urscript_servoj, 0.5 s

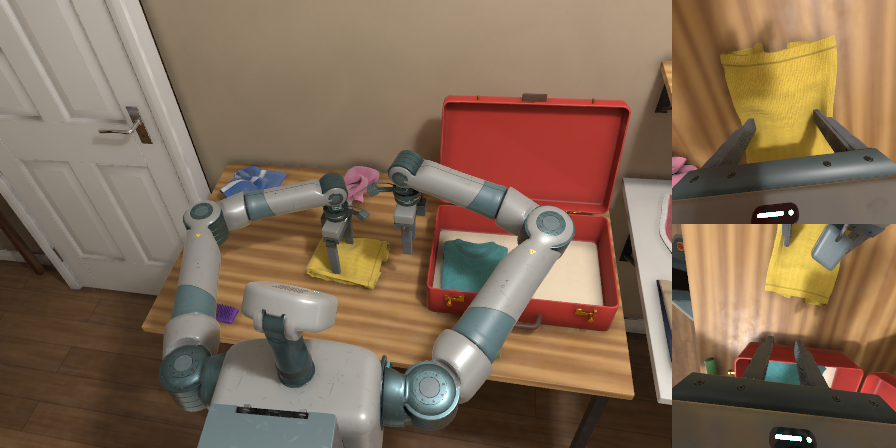R joints 102 37 -85 106 102 -99 -13, 569 -172 912, 0 0 -100, 99 -11 0, 40. L joints 91 17 -91 88 92 -90 -30, 629 28 782, -2 0 -100, -98 19 2, 108. Torso joints 522. Base. Camera -439 -251 2050, 67 18 -72, 14 -98 -11
servoj([1.7821, 0.6491, -1.4901, 1.8543, 1.7871, -1.7227, -0.2287]) # right
rq_move(176) # right
servoj([1.5923, 0.3028, -1.5860, 1.5438, 1.6027, -1.5674, -0.5202]) # left
rq_move(40) # left
set_torso([0.522])
set_base([0.000, 0.000, 0.0000])

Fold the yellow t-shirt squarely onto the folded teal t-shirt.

servoj([1.5838, 0.3089, -1.5794, 1.5940, 1.5900, -1.5790, -0.8657]) # left
